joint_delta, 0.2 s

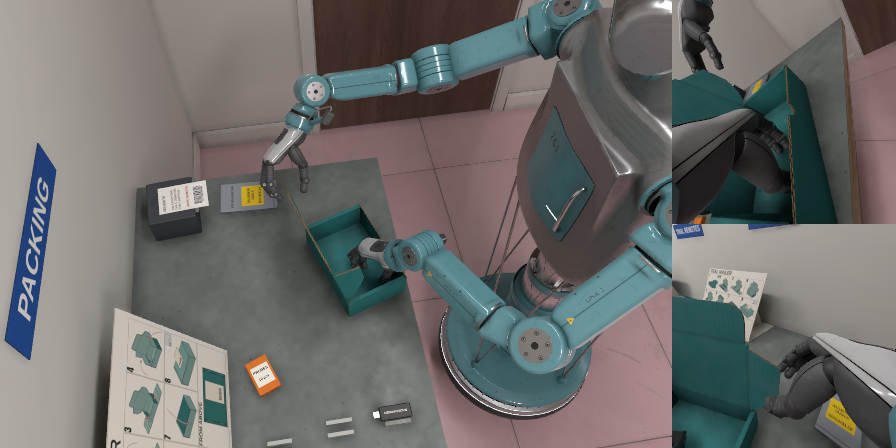R joints 56 18 -26 53 69 -61 2, 643 -142 155, -13 60 -79, 98 21 0, 40, tips 15 19 124, 21 74 125, 4 75 125. L joints 50 20 -73 87 31 -52 19, 487 12 18, 9 7 -99, -67 74 -1, 39, tips 15 -20 125, 21 -72 125, 4 -75 125. Torso joints 369. Base. Camera 647 649 1211, -7 -55 -84, -99 16 -2

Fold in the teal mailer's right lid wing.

R491485496489492520496494t500501500i500499500m499500500 L496496496487498503499507t502502501i501491501m500500500 B500500500
